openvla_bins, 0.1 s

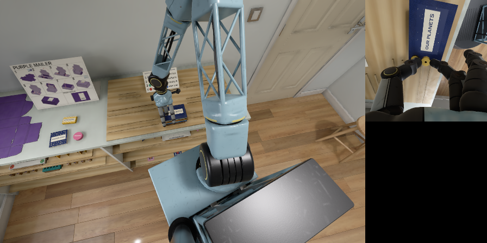R -109 -74 982, 0 49 87, 29 83 -47, 18, tips 0 -23 176, 30 98 175, 0 19 177, -30 101 174. Camera 939, 0 -49 -87

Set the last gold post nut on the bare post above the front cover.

126 135 125 129 115 106 6 128 128 128 128 128 128 128 128 128 128 128 128
